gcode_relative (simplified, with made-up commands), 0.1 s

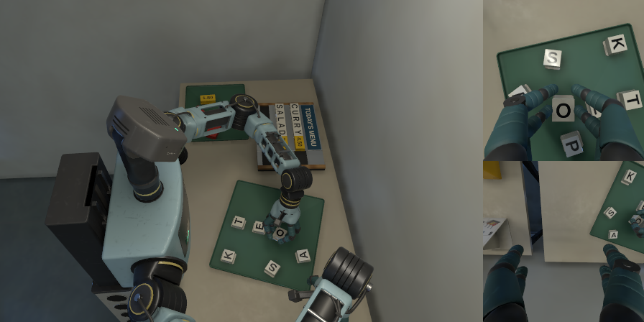R 427 -263 301, 0 0 -100, 0 100 0, 112, tips 19 -66 131, 19 66 131, -19 66 131, -19 -66 131. L 385 31 72, -20 -31 -93, -84 55 0, 17, tips 19 18 129, 19 -15 129, -19 -24 131, -19 24 131. Base. Camera 225 -491 1162, 5 60 -80, 100 -8 0

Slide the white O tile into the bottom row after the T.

T2 G91 G1 X-0.1 Y23.3 Z1.3 A0.0 B0.2 C-3.7 S17.0
